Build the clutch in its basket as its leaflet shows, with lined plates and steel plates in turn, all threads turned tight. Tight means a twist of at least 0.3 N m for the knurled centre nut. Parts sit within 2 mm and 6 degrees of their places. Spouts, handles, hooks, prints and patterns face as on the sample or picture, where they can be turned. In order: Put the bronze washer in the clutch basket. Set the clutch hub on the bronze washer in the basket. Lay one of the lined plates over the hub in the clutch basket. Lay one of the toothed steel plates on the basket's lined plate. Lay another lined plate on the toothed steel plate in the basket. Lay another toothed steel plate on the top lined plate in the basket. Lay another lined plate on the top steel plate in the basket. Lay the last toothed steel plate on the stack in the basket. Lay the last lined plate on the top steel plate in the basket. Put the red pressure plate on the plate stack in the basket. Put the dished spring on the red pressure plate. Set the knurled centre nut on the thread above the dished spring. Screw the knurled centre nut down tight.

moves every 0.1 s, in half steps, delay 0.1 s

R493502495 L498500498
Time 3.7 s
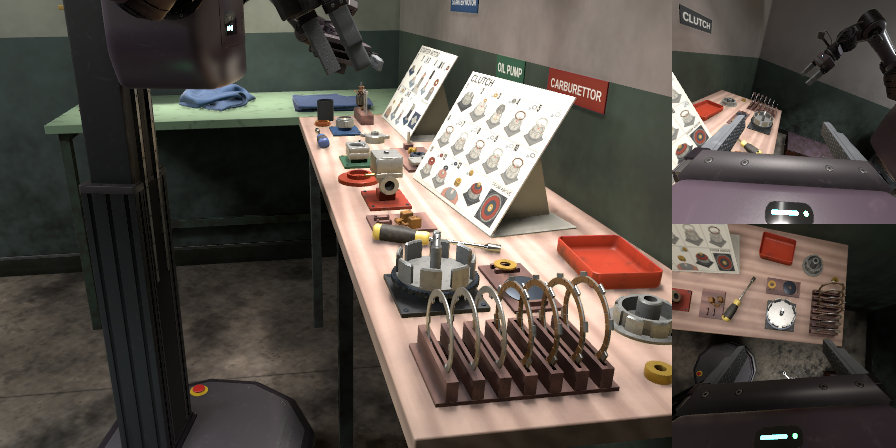C522 R505523444544590500530485406110e408472410 L508529547517507402405475482110e449486665

B499497501
B497490505
B495479510
B492468514
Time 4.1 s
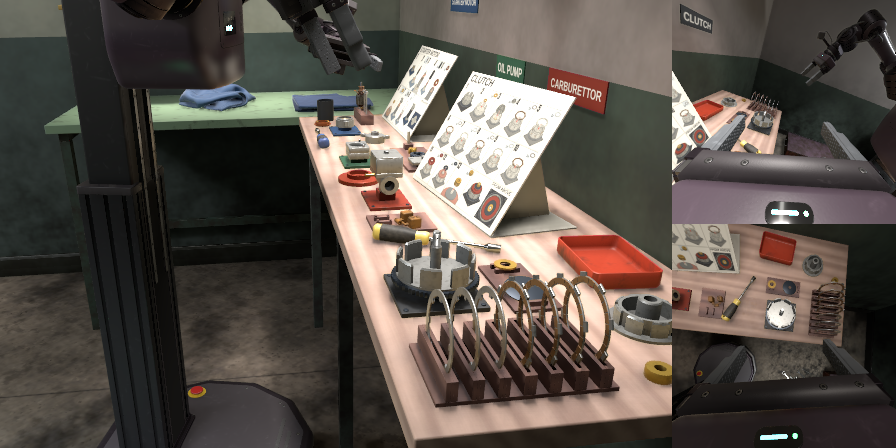C522 R506523444543590500531485406110e408472409 L507530546518507402405474481110e448486664

B490459518
B489452521
R493504493 L497500496 B488447524
B487443526
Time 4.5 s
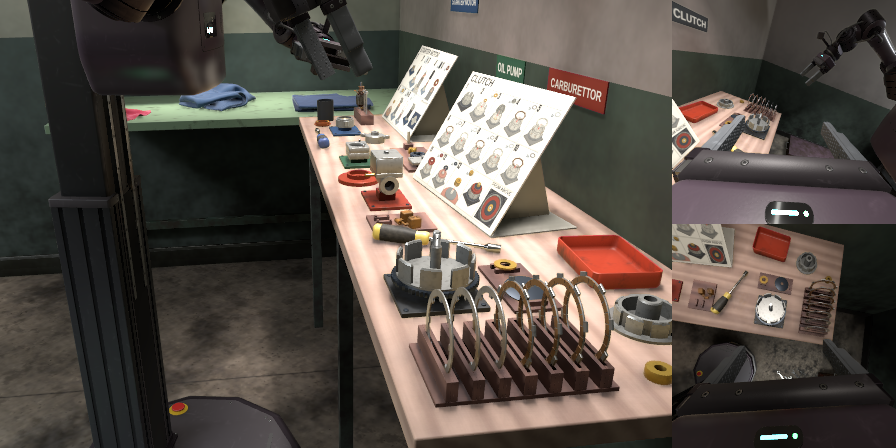C522 R504523429544590503536485408110e409472392 L500529531524507403406475475110e435487649

B486441527
B486440527
B486440527
B487444525
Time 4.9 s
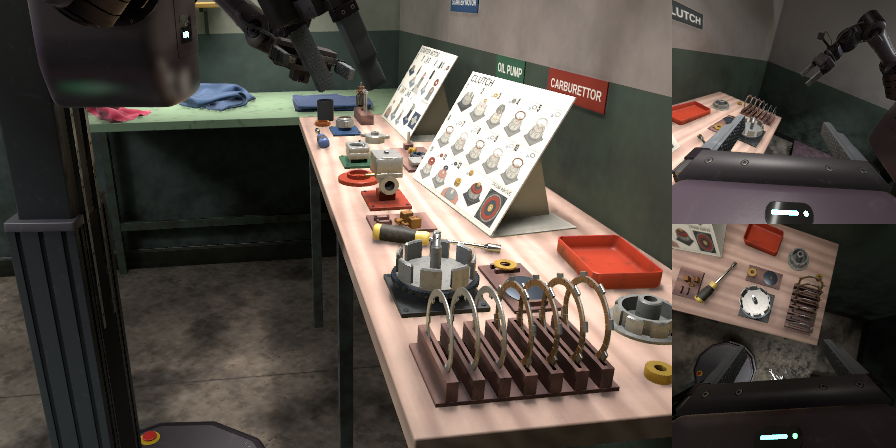C522 R506524410543590507544486411110e413472366 L493529511532507405409474468110e417485624

B488450522
R496500502 B489457519
B491465516
B494474512
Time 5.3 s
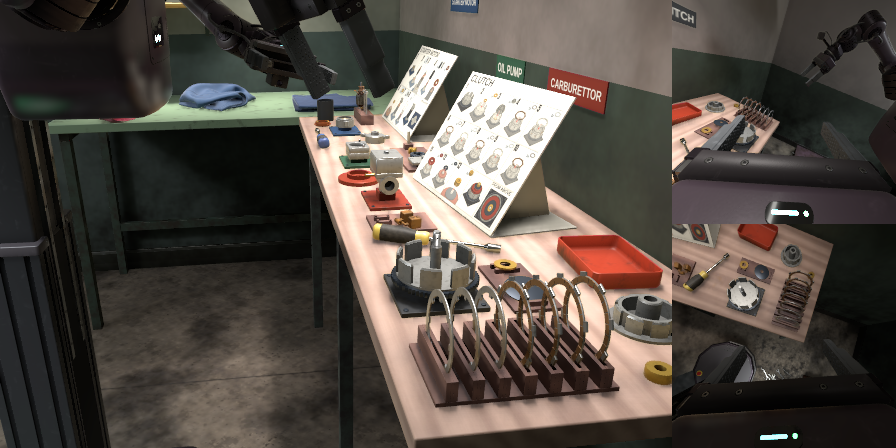C522 R506523395543590509550485415110e418472344 L486529496538507408411475462110e404485601

B496484508
hold
hold
hold
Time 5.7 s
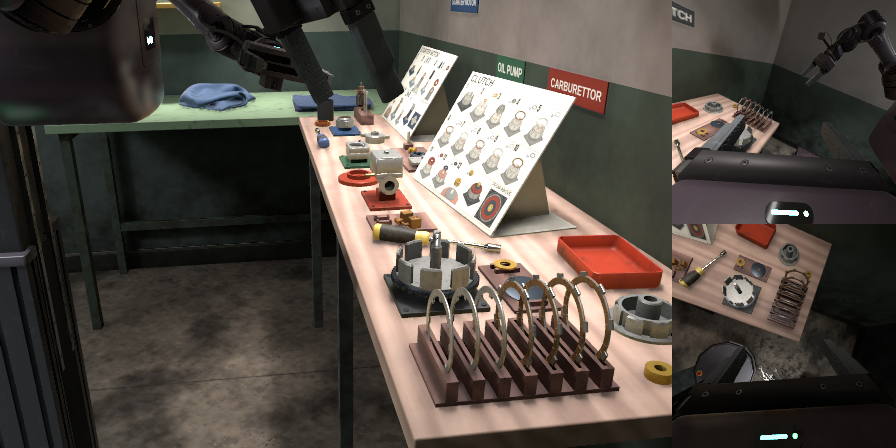C522 R507523391542590510552485416110e420472336 L485529491540507409412475460110e399485593

hold
hold
hold
hold
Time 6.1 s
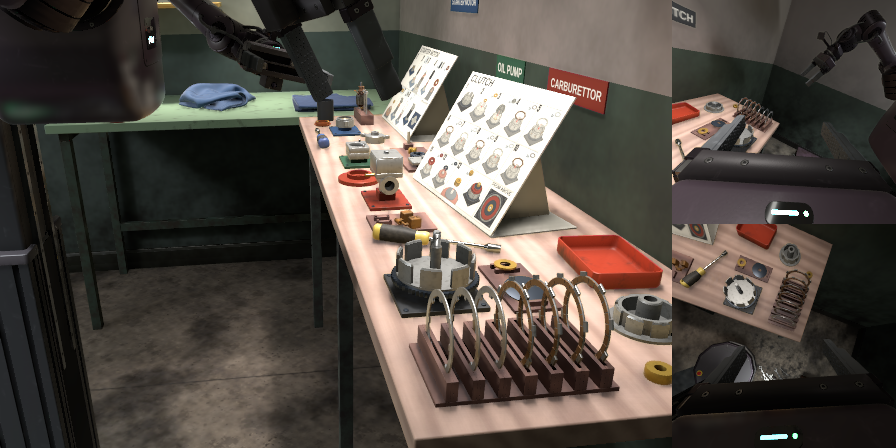C522 R507523392542590510552485416110e420472336 L485529492540507408412475460110e399485593

hold
hold
hold
R500504500502500500500
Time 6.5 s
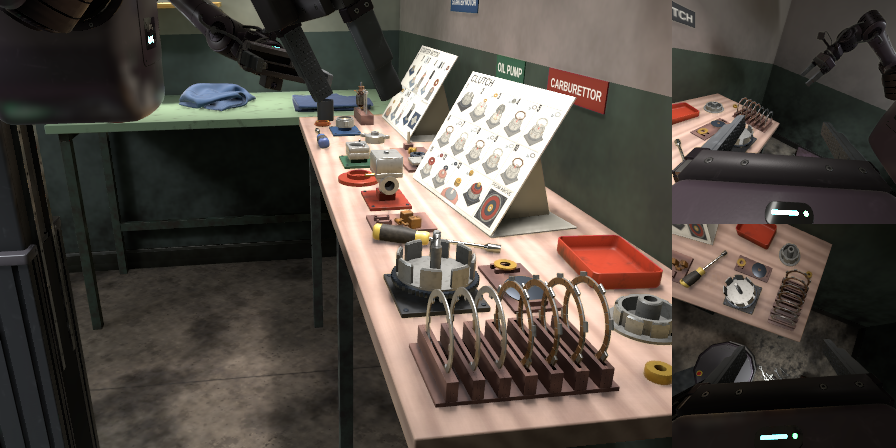C522 R507523392542590510552485416110e420472336 L485529492540507408412475460110e399485593

R508506504508500498500
R516508509512500498500e536524491
R526510515516502499500e550534490 L496500500
R535514521520502499500e560548488
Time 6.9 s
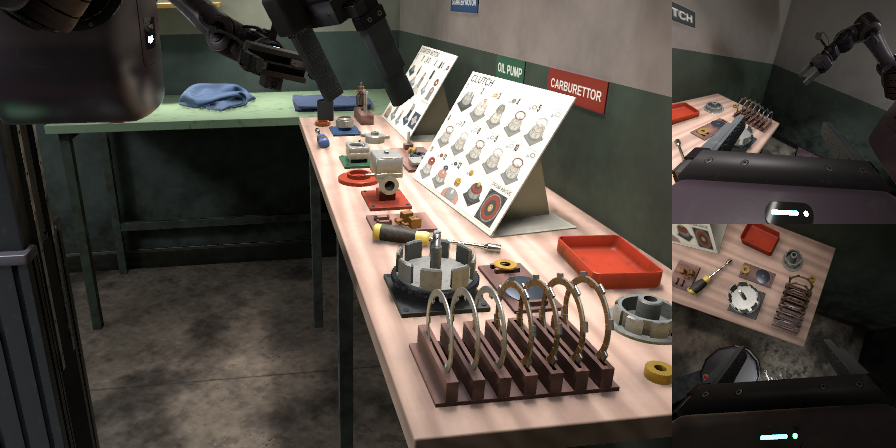C522 R510524394543589516551491415110e422474336 L485529492540507409412475460110e399485593

R545518526524502499500e566556490
R553524532526502501500e576558495
R557532540528502503500e586568499
R560540548528502503500e590576505
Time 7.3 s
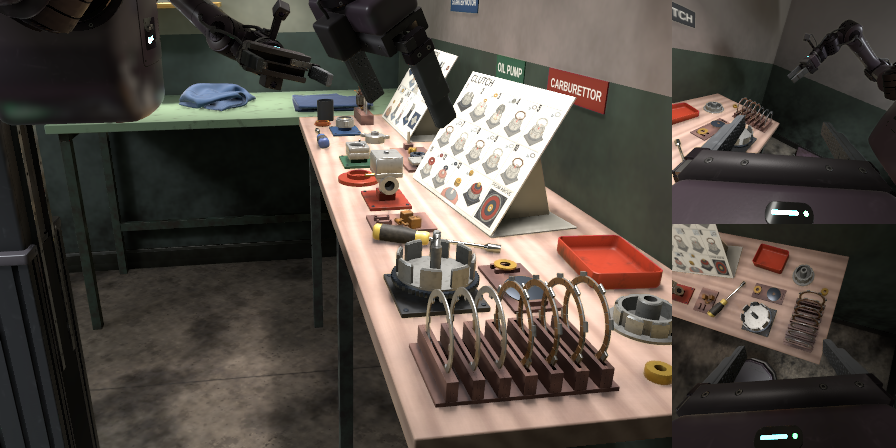C522 R522528400542585532550508414110e431482334 L485529492540507409412475460110e399485593

R564546556526502503500e594578513
R566558564522502505500e601576524
R564566572518502507500e605570536
R561570582514502506500e604560546
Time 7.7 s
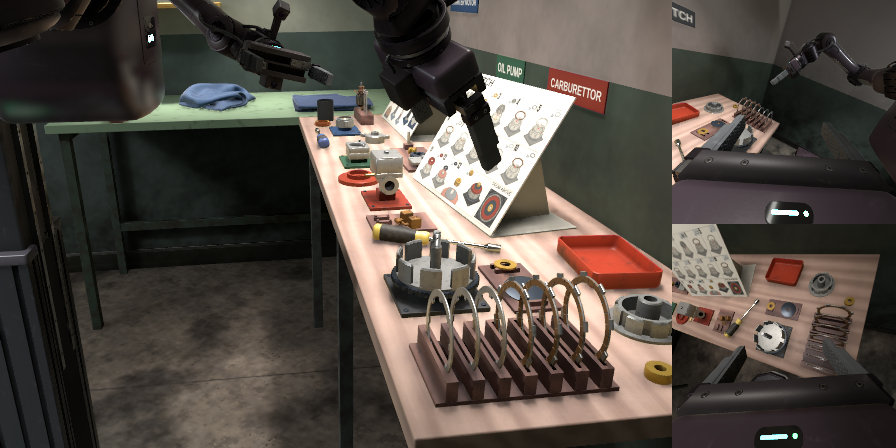C522 R537540413539579547548526416110e447495336 L485529492540507409412475460110e399484593

R555580588508500506500e604550556
R547584592502498506500e600542563
R541584591496498506500e598530571
R535584587492498504500e591522577
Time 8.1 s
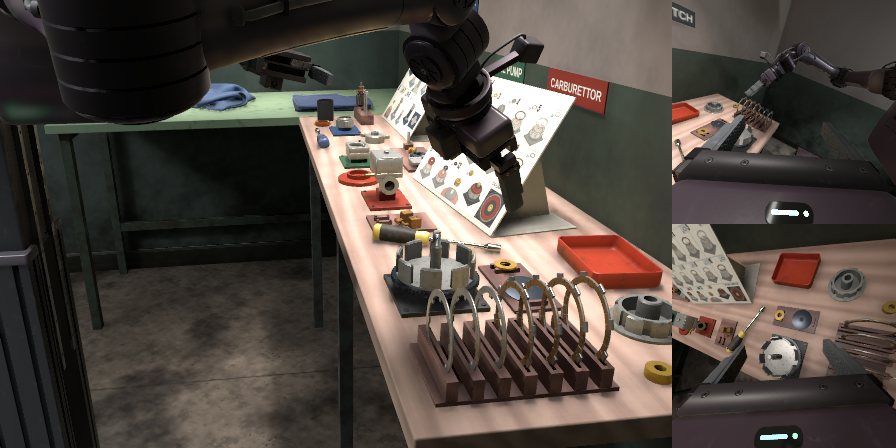C522 R549558433534579551546533418110e467506346 L485529492540507409412475460110e399485593

R529580581488496500500e583516581
R525576573484496495500e575508583
R524568561482496493500e567500582
R522558551480496491500e557498580
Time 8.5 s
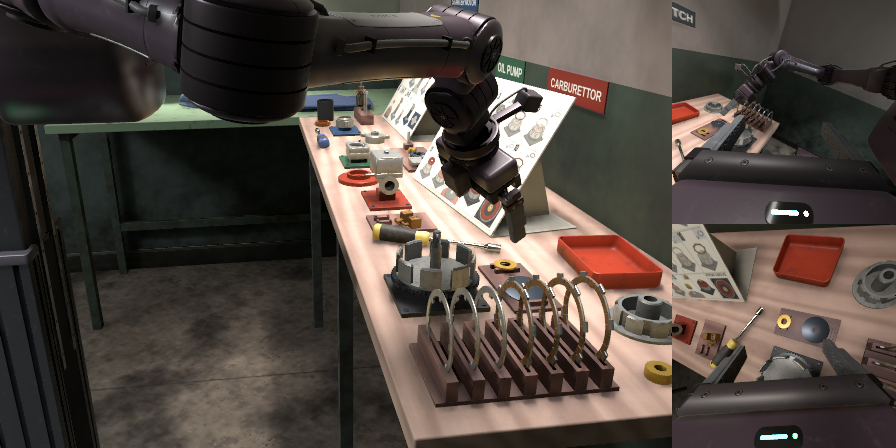C522 R556576450532584543548525416110e483509361 L485529492540507409412475460110e399484593

R523548541480496491500e549496578
R521538531482496489500e542494571
R519528523484496489500e532492561
R515520517486496490500e526494555
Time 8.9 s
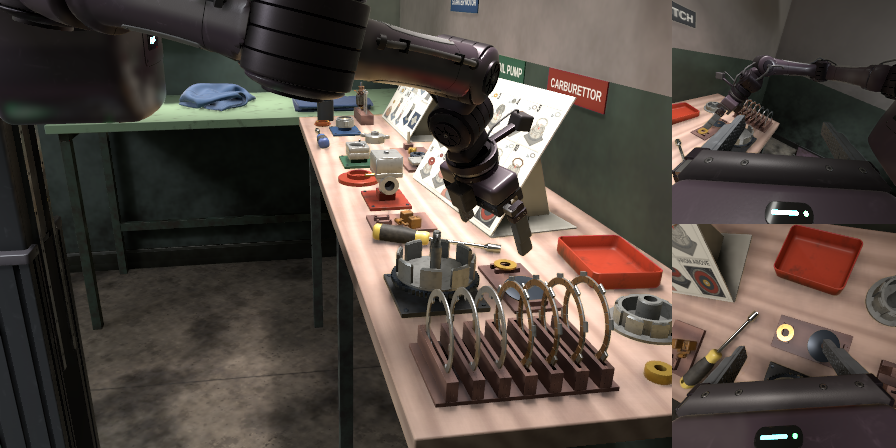C522 R562586459537587532552509415110e493507374 L485529492540507409412475460110e399484593

R512514510488498492500e520494547
R508508506492500494500
R502504502
hold
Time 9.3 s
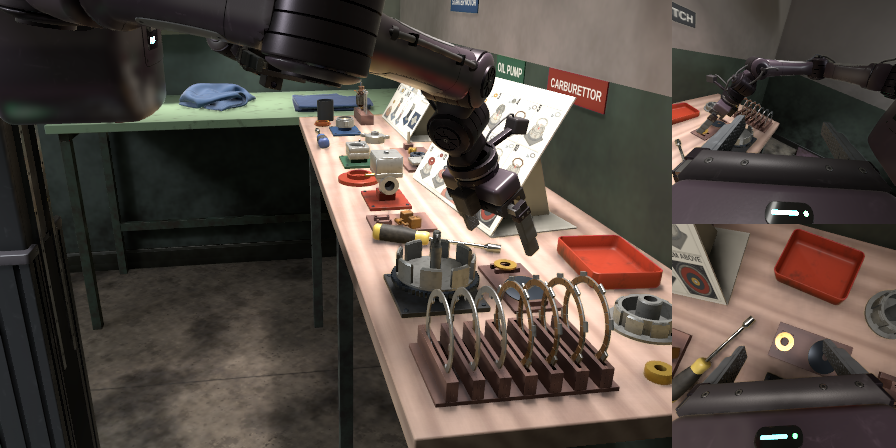C522 R565589462541587526554500416110e496505382 L485529492540507409412475460110e399484593

hold
hold
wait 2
R494500496
hold
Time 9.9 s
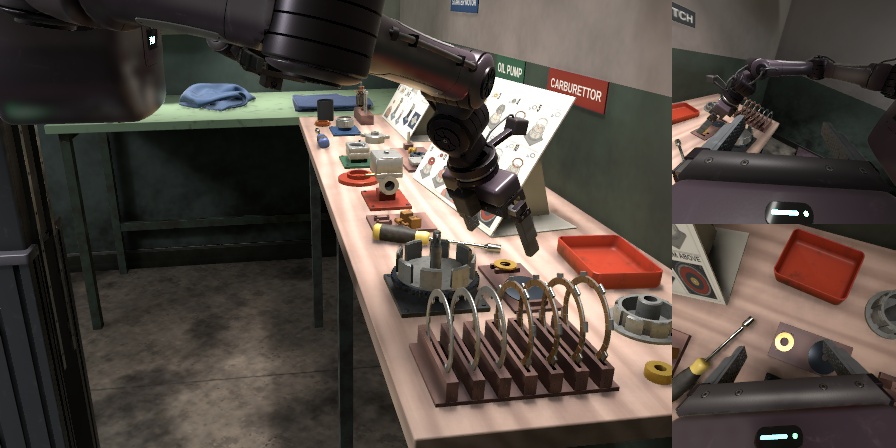C522 R565589462541587526554500416110e496506382 L485529492540507408412475460110e399484593

hold
hold
R498506500500498500460
R500510500500498500460
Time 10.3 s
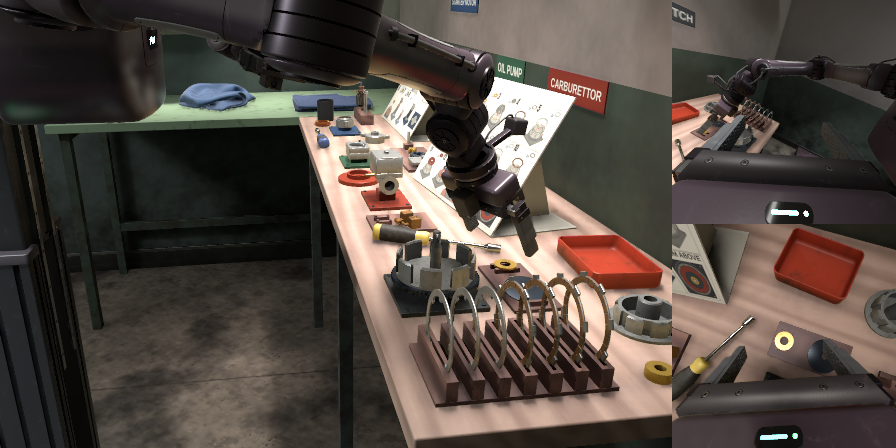C522 R565589461541587526554500416110e496506381 L485529492540507408412475460110e399484593

R502514502500500500460
R504514502500500500460
R504516502500500500462
R504516502
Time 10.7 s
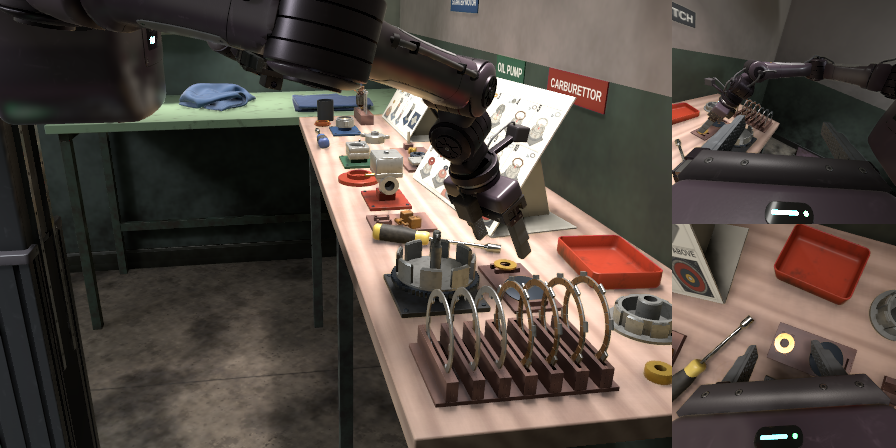C522 R566592462540588526554500416070e497507383 L485529492540507409412475460110e399484593

R502516502
R502516502
R504518502
R504518502
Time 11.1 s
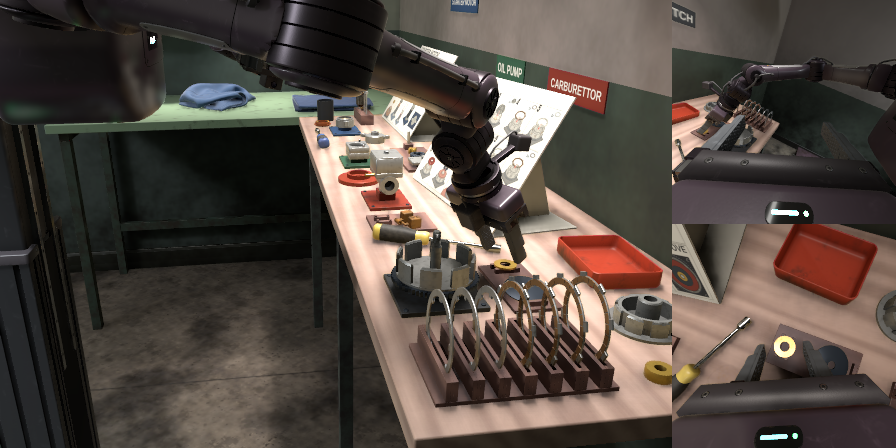C522 R567596463540588526554500416053e497508385 L485529492540507409412475460110e399484593

R504516504
R504516504
R502514502
R500512500500500500460
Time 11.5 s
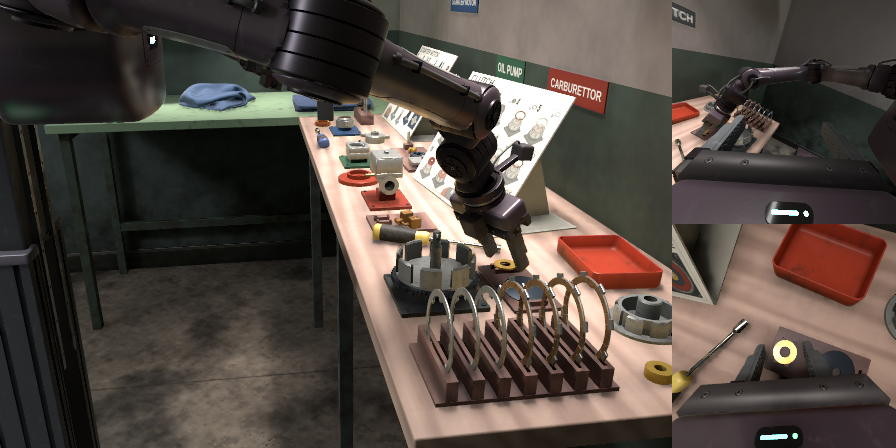C522 R569600465540588526554500416053e497510388 L485529492540507409412475460110e399484593

R500506498500500500460
R500502494500500500460
hold
R496500496500500500460
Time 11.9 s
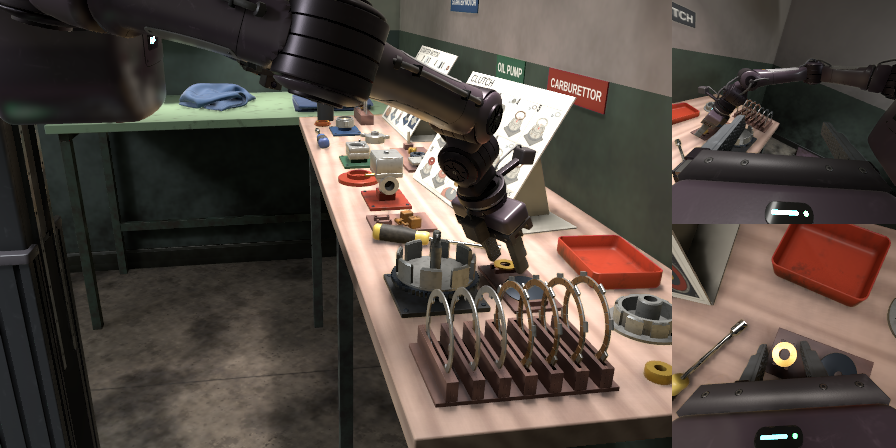C522 R569601464540588526555500416039e497511389 L485529492540507408412475460110e399484593

R496500498500500500465
hold
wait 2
R496492498
R496480496
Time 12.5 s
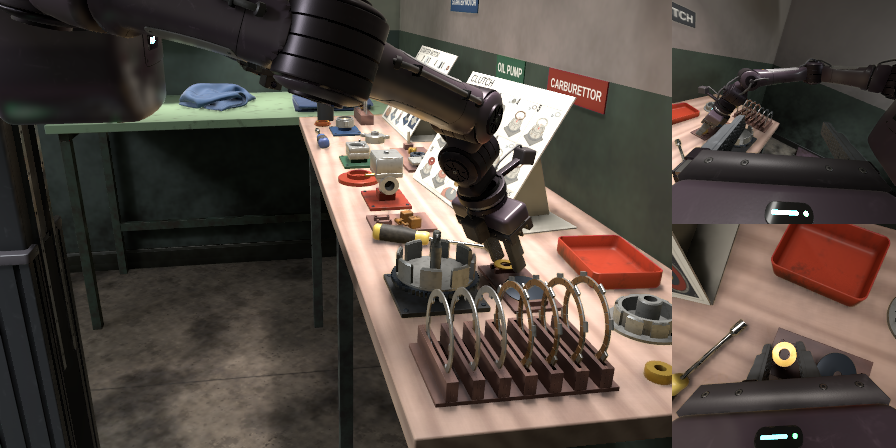C522 R569601464540588526555500416033e497511389 L485529492540507408412475460110e399484593

R492462494
R482448489500502498500
R465440481500504500500
R447438470500504500500
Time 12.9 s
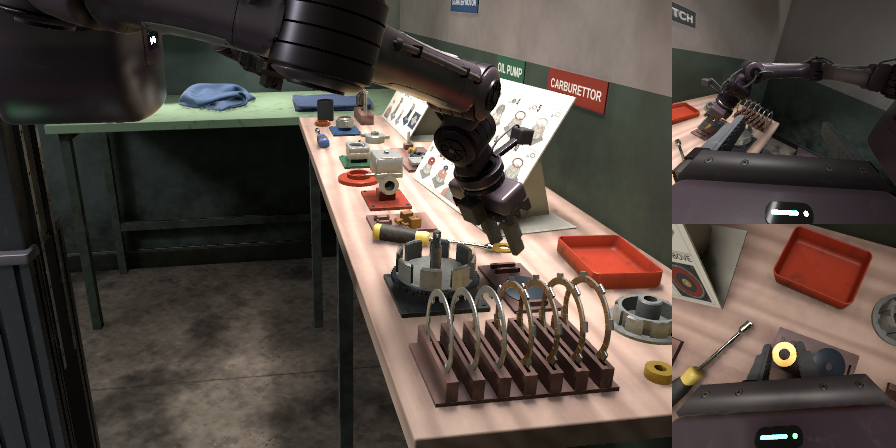C522 R567591463541587526554500416033e497508385 L485529492540507408412475460110e399484593

R433442462500506500500
R423450455500506502500
R418462453500506502500
R417470455500506500500
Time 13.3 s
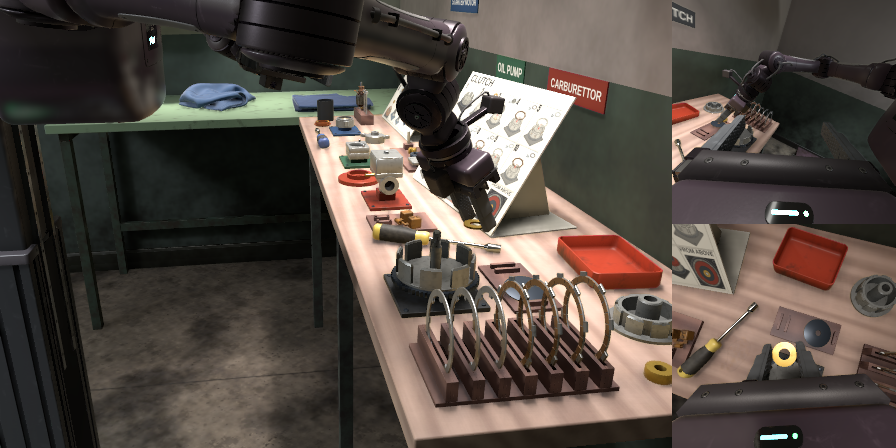C522 R550578453542587524550500413033e490502368 L485529492540507408412475460110e399484593

R431482462500506500500e477488463
R447492470
R471498483500502502500
hold
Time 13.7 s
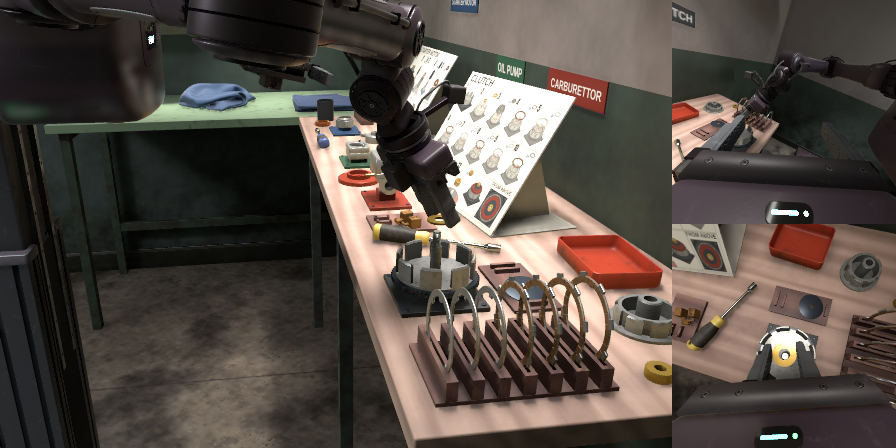C522 R539575447543587523547500412033e486500361 L485529492540507408412475460110e399484593

hold
hold
R496500500
hold
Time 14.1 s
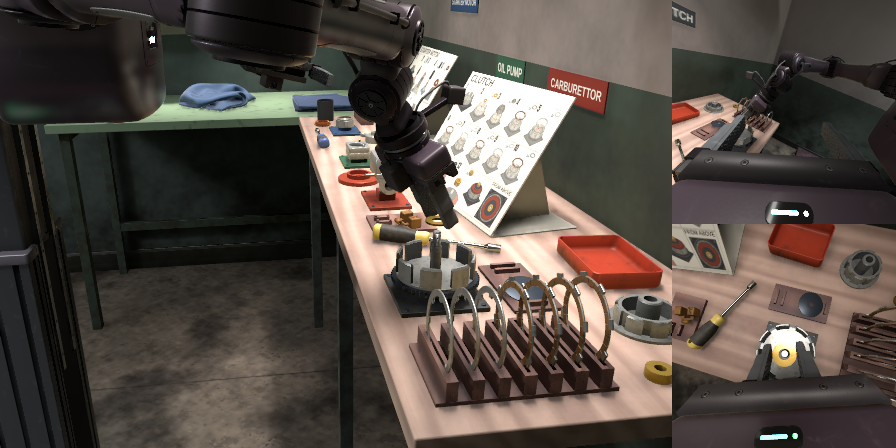C522 R539575447543588523547500412033e485500361 L485529492540507408412475460110e399485593

hold
R496500500
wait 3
R498506498
R498512498
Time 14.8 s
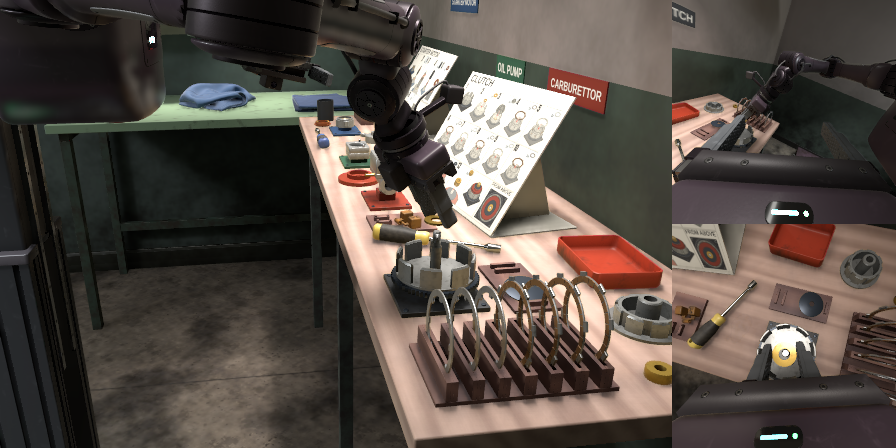C522 R539575447543588523547500412033e485500361 L485529492540507408412475460110e399484593

R498518498
R498524498
R498530498
R498536498
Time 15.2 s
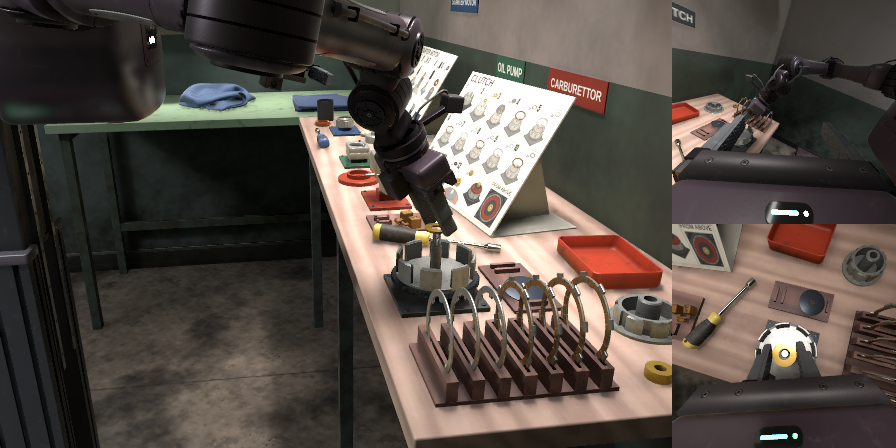C522 R539579447543588523547500412033e485501361 L485529492540507408412475460110e399484593

R498542500
R498544500
R496542500
R498536498
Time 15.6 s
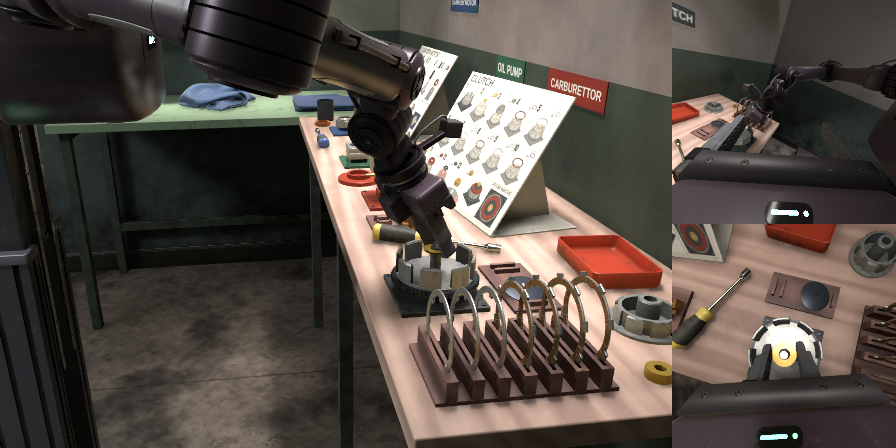C522 R539588447543588523547500412033e485505362 L485529492540507408412475460110e399484593

R498524498
R496514500500500500513
hold
hold
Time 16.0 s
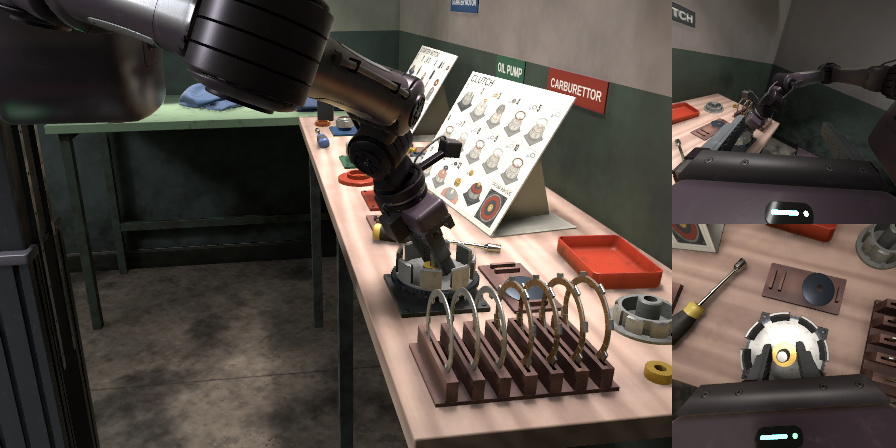C522 R539594447543588523547500412033e485507363 L485529492540507409412475460110e399484593

R498500498
hold
hold
hold
hold
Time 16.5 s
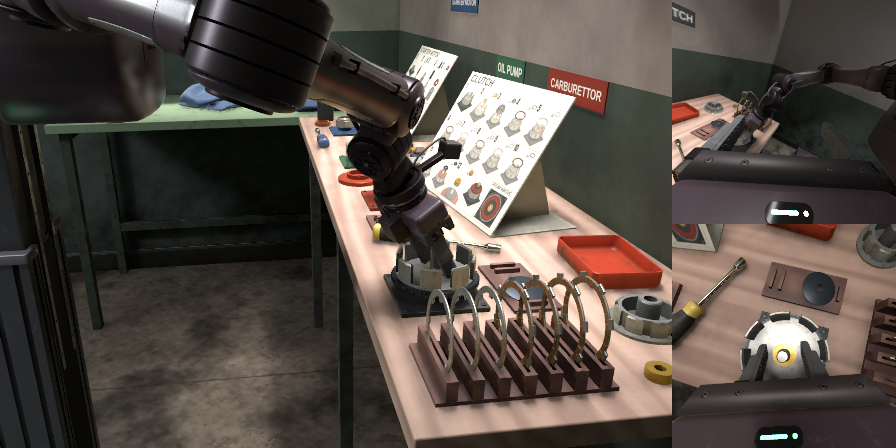C522 R539594447542588523547500412046e485507363 L485529492540507409412475460110e399484593

hold
hold
R498500498
R500500498
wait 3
R496484500
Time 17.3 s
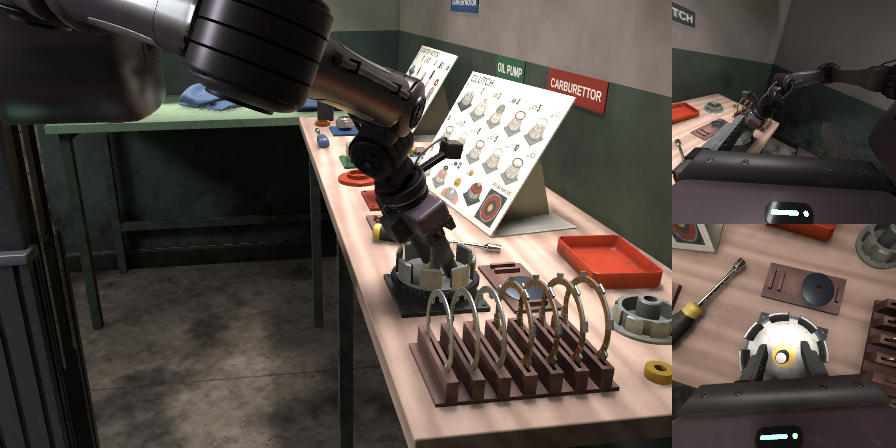C522 R539594447542588523547500412046e485507363 L485529492540507408412475460110e399484593

R496466500
R498450498
R498440498
R504438496
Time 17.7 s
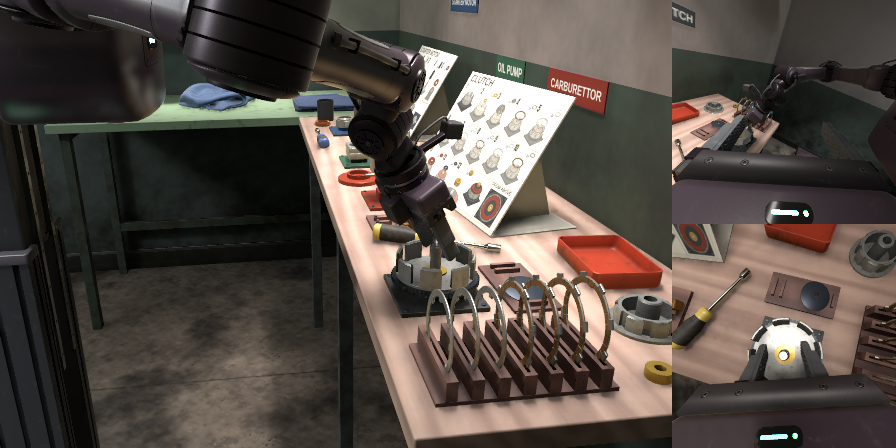C522 R539585447543588523547500412046e485505362 L485529492540507408412475460110e399484593

R514446492500502498492e510472508
R539464481500504496500e508480504
R563484470500506496500
R583500461502508494500
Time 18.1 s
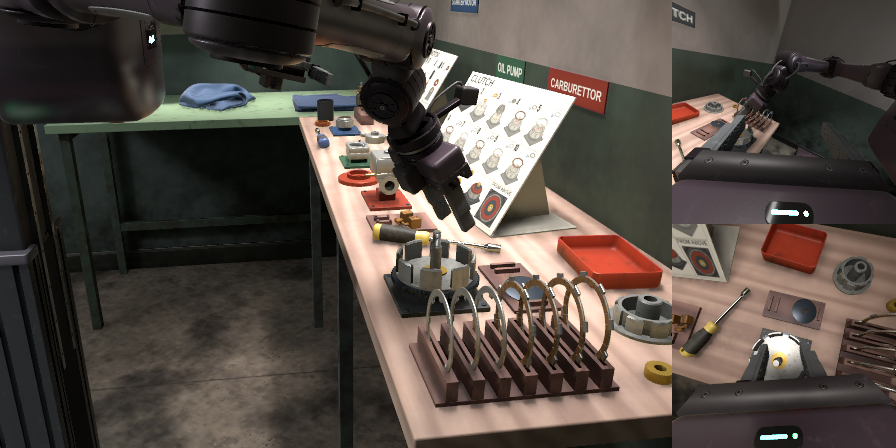C522 R546575445545587522545499411039e485499361 L485529492540507408412475460110e399484593

R594510457504508492500
R596516453502508492500
R596518455502508492500
R596520457504508492500
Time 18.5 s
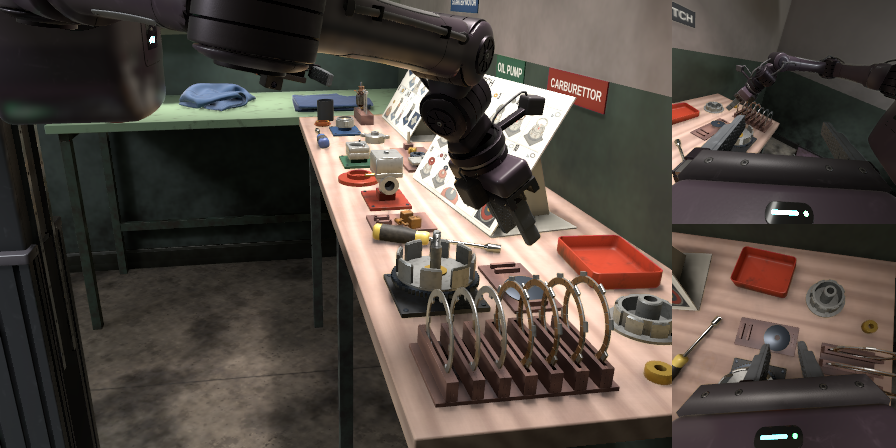C522 R567577435550584521539499408038e485501361 L485529492540507409412475460110e399484593

R596524455504508492500
R592528457502508492500
R587528459502508492500
R571528466502506492500
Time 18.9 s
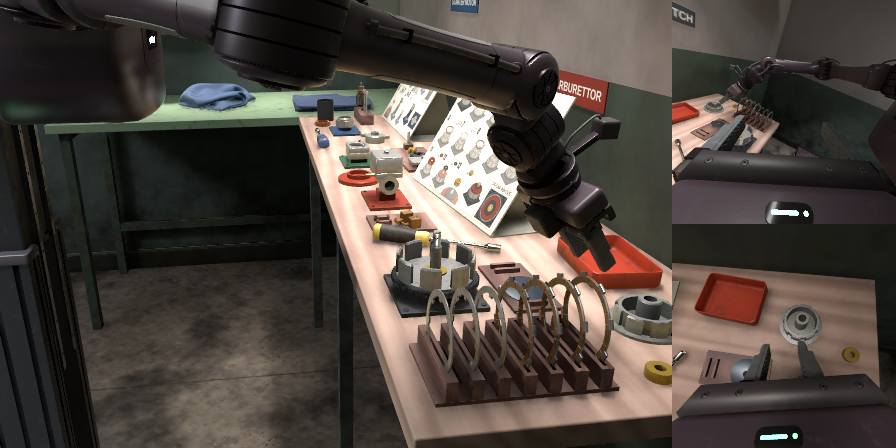C522 R588583426555581519534500406038e489504367 L485529492540507409412475460110e399484593

R549526474502506494500
R522514487
R504504496
hold
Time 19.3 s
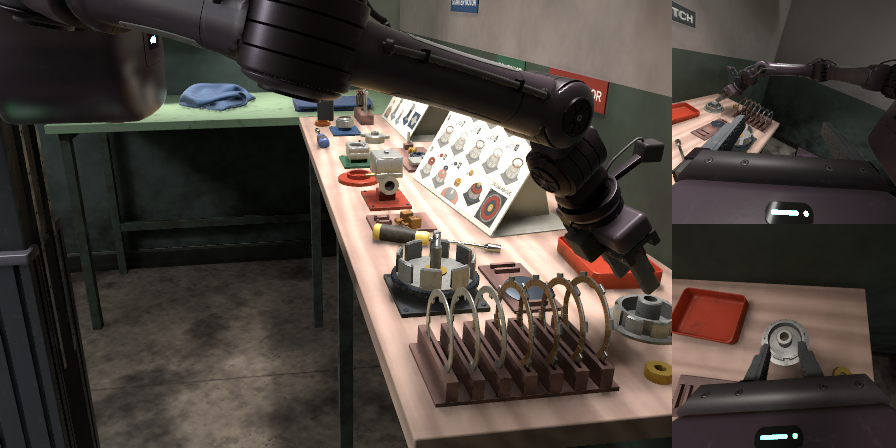C522 R598587422558579519531500405038e492507373 L485529492540507409412475460110e399484593

hold
hold
hold
R504512500
R512524502
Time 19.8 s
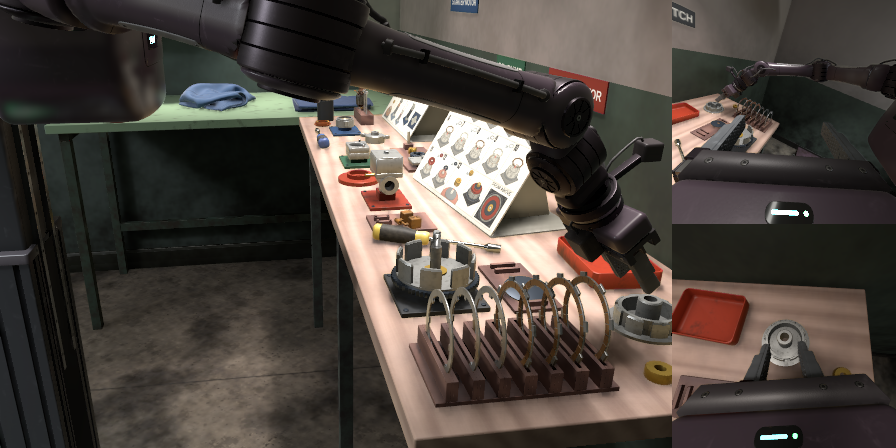C522 R598587422558579519531500405038e492507374 L485529492540507409412475460110e399484593

R516534507
R518536507
R514532506
R510524504
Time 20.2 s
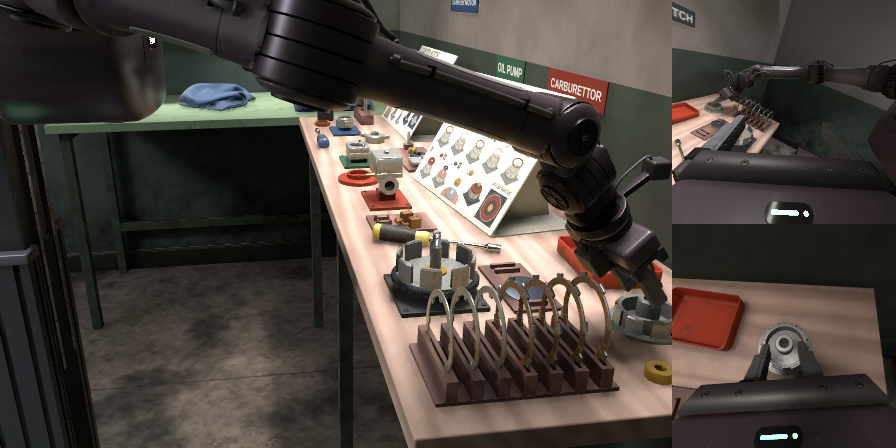C522 R603594423558579519531500405038e495511381 L485529492540507409412475460110e399484593

R504516504
R500510502500500500461
R496504498
R494500494
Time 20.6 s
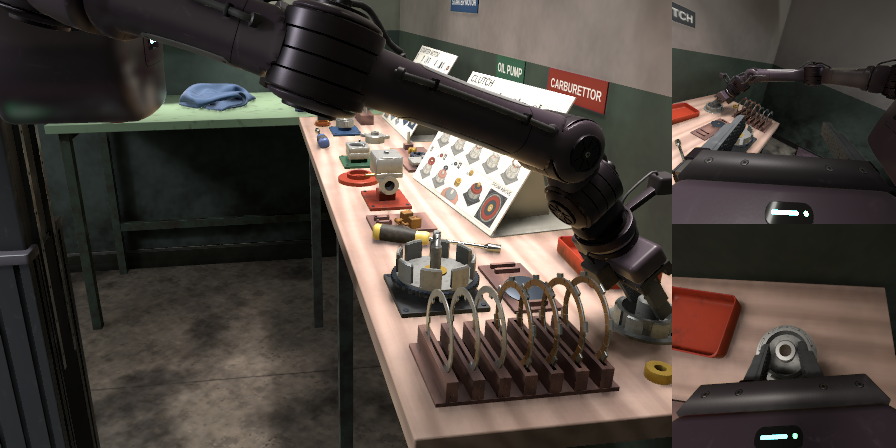C522 R606598424558579519531500405038e496513388 L485529492540507409412475460110e399484593

hold
hold
hold
hold
hold
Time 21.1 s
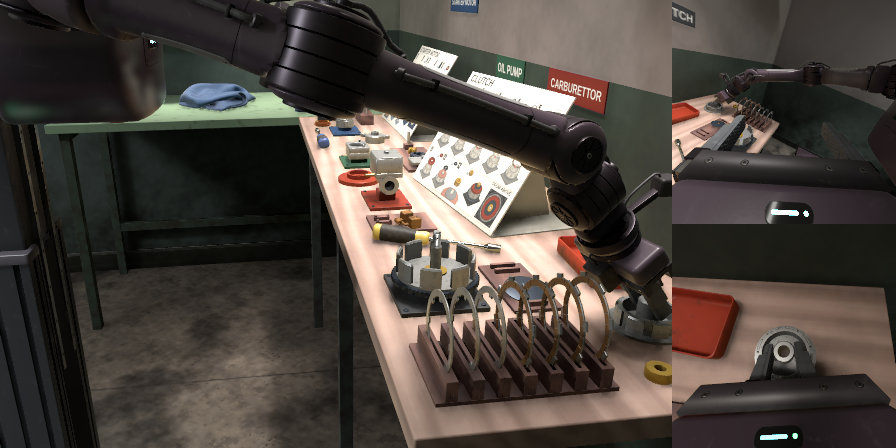C522 R606598424558579519531500405028e496514388 L485529492540507409412475460110e399484593

R492490498
R492480498
R490464500
R484454501
R470442505500502498500
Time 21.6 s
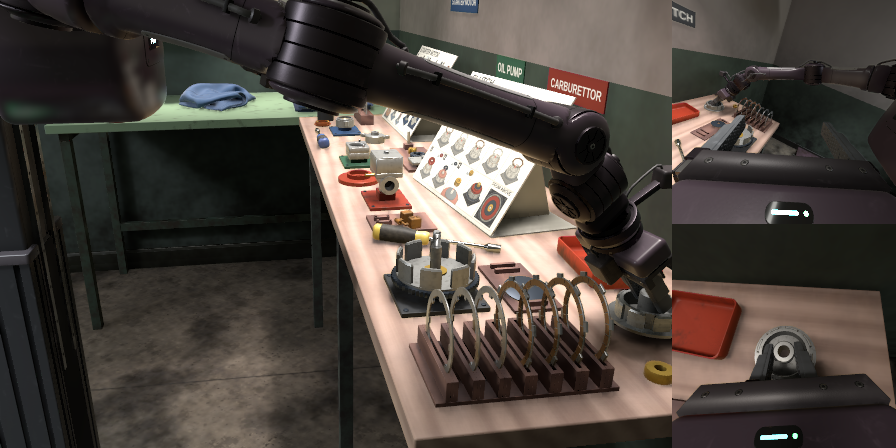C522 R606595424558579519531500405028e496511386 L486529492540507408412475460110e399484593

R454434508500504498500
R435434514502506500500e489472462
R423438519502506500500e487472464
R415446521500506500500
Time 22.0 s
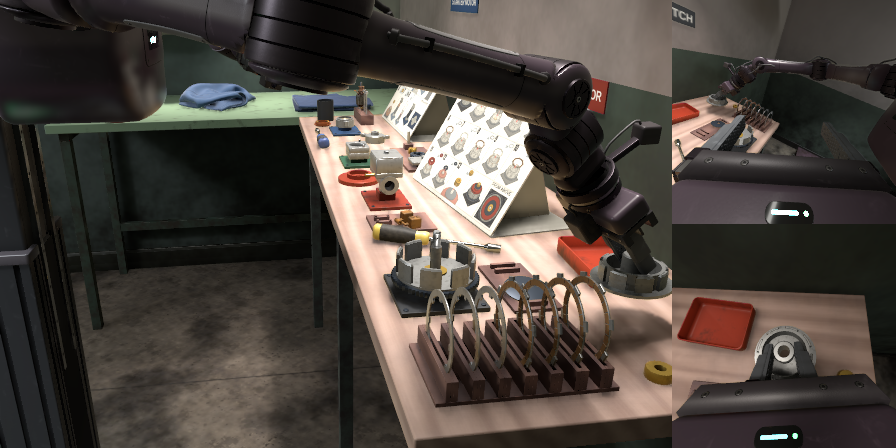C522 R597581426559579517528500404028e493505373 L485529492540507408412475460110e399484593

R411454521500506502500
R409458523500506502500
R407464525500506500500
R403470525500506500500
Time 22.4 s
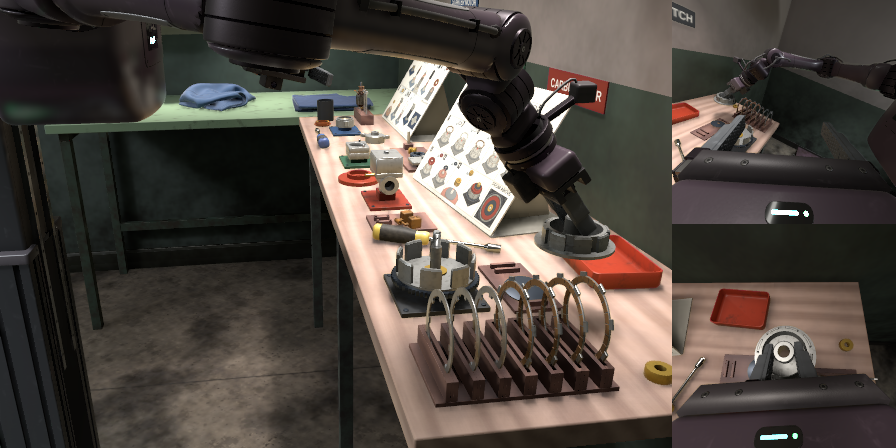C522 R578570431560579514523500403028e487500363 L485529492540507408412475460110e399484593

R401476525500506500500
R401480525500506500500
R399486525500506502500e506496508
R401490525500506502500e511496516
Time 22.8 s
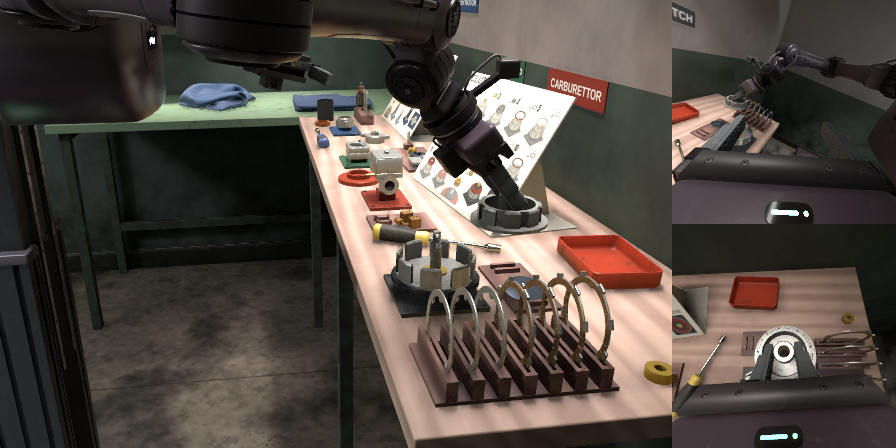C522 R557564436561578512519500402028e483499359 L485529492540507408412475460110e399484593

R401496527500506500500e517502523
R401504527500506500500e525502527
R405510525500506500500e533484539
R421514521500506500500e534476545
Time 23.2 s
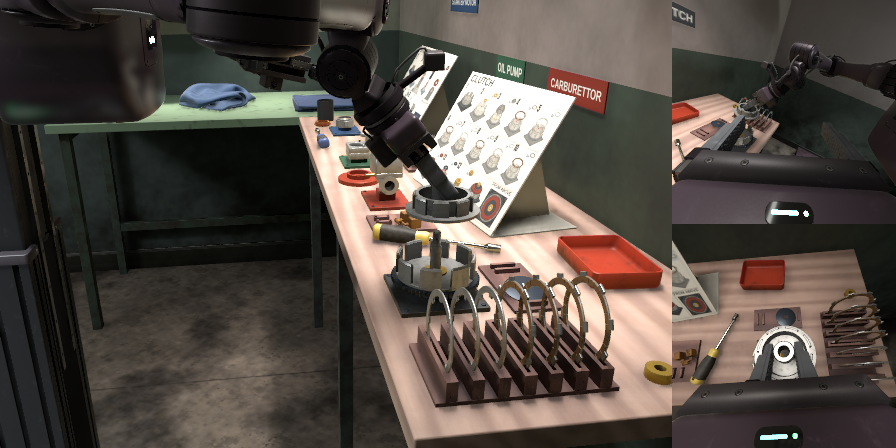C522 R536563441561578509515500401028e486498361 L485529492540507408412475460110e399485593

R441514514e527478539
R466510507500502502500
R486504502
hold
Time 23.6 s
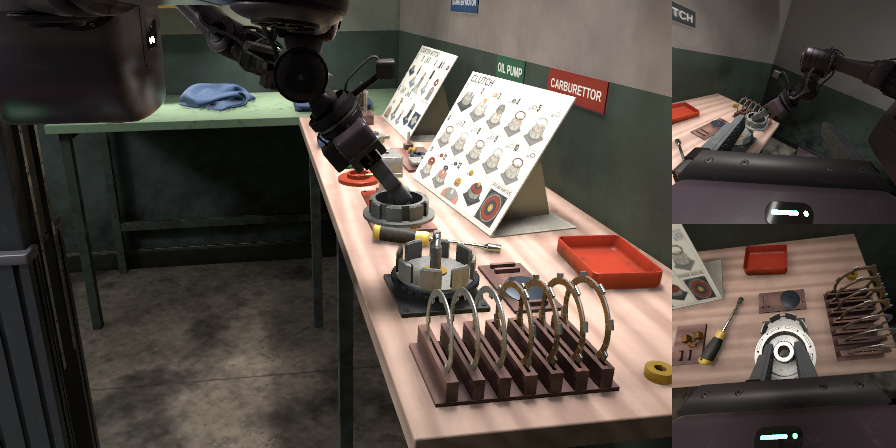C522 R524566445561579507512500401028e491493369 L485529492540507408412474460110e399485593

hold
hold
hold
hold
R494500502
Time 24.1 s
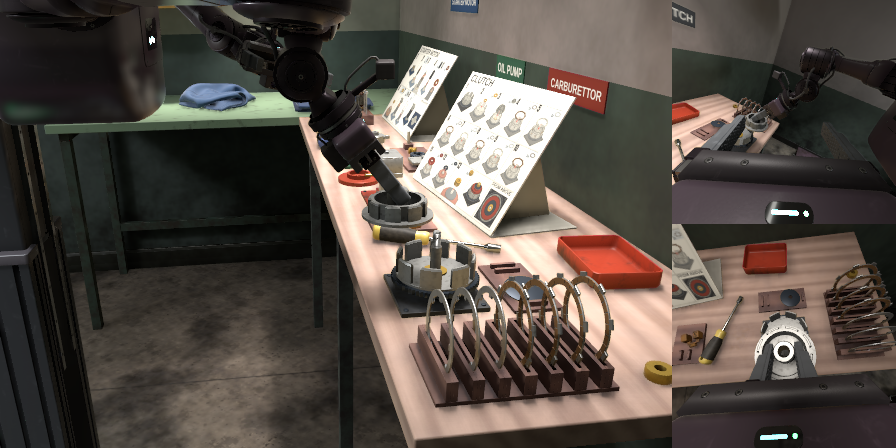C522 R524566445561579507512500401028e491493369 L485529492540507408412475460110e399485593

hold
hold
hold
R510500500e500488500
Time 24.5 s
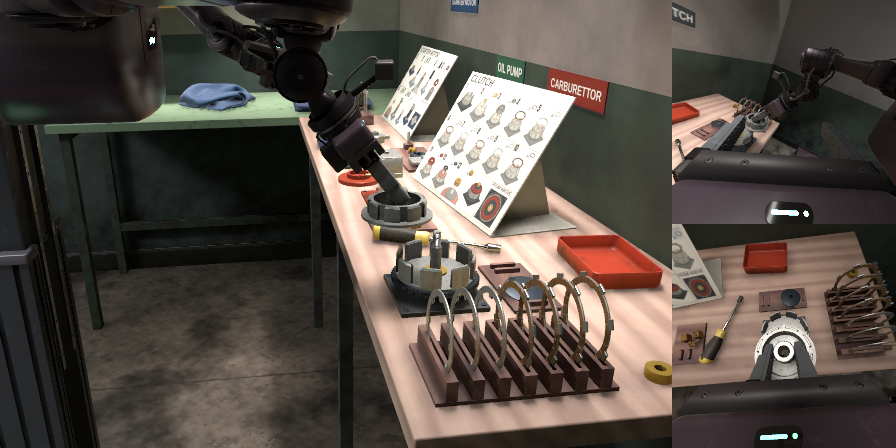C522 R524566445561579507512500401028e491493369 L485529492540507408412475460110e399485593

R528502503e502478502
R544502504500502502500
R550504504
R544508504
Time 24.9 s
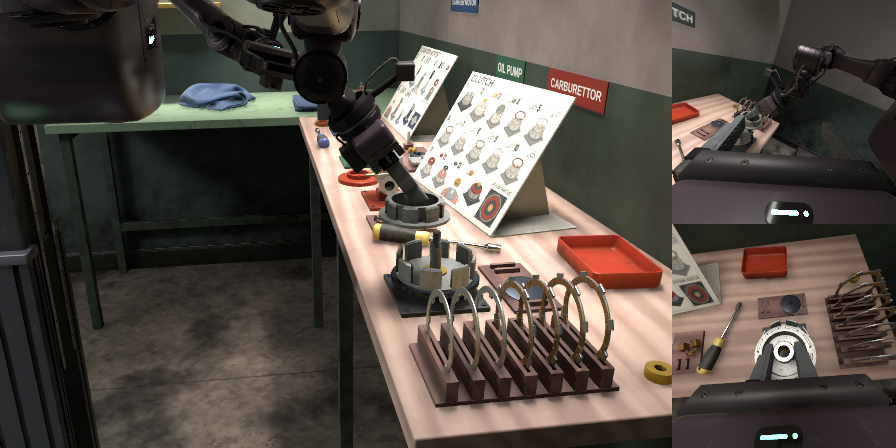C522 R532567446560580506511500401028e492490370 L485529492540507409412475460110e399484593

R532512501500500500500
R518514501
R504516500
R498520500
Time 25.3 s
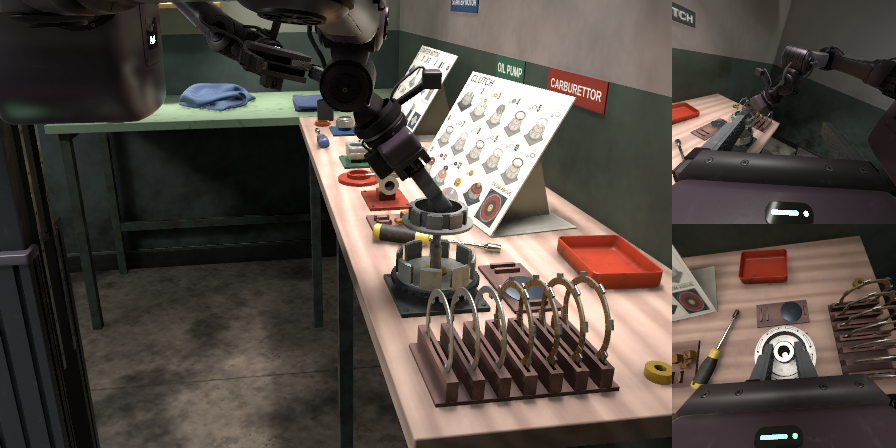C522 R539570447560580506511500401028e492492370 L485529492540507409412475460110e399484593

R496524498
R496530498
R496538498
R496540500
